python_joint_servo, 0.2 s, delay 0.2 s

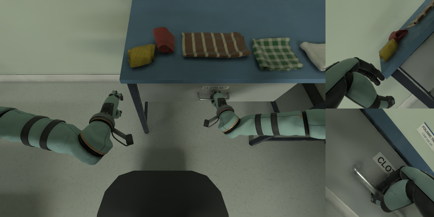R joints 57 57 -97 102 -8 -76 146, 524 -236 683, 50 0 -87, 87 0 50, 0, tips 13 35 103, 18 43 104, 2 40 103. L joints 60 59 -89 143 26 -120 144, 412 152 829, 44 0 -90, -90 0 -44, 34, tips 13 -16 104, 18 -63 106, 3 -62 106. Torso joints 194. Base. Head 0 52. Camera 164 -1 1293, 45 0 -89, 0 -100 0
right.servo_j([0.992, 0.988, -1.695, 1.777, -0.140, -1.325, 2.552])
right.gripper.move(0.000)
right.move_thumb(0.013, 0.035, 0.103)
right.move_index(0.018, 0.043, 0.104)
right.move_middle(0.002, 0.040, 0.103)
left.servo_j([1.048, 1.022, -1.559, 2.504, 0.459, -2.088, 2.509])
left.gripper.move(0.034)
left.move_thumb(0.013, -0.016, 0.104)
left.move_index(0.018, -0.063, 0.106)
left.move_middle(0.003, -0.062, 0.106)
torso.move(0.194)
base.move(0.000, 0.000, 0.000)
head.move(0.001, 0.907)

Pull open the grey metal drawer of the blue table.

right.servo_j([0.984, 1.010, -1.696, 1.827, -0.137, -1.363, 2.554])
right.move_thumb(0.018, 0.066, 0.083)
right.move_index(0.016, 0.020, 0.091)
right.move_middle(0.004, 0.032, 0.098)
left.servo_j([1.045, 1.022, -1.560, 2.506, 0.456, -2.091, 2.510])
left.move_thumb(0.013, -0.015, 0.104)
left.move_index(0.018, -0.063, 0.105)
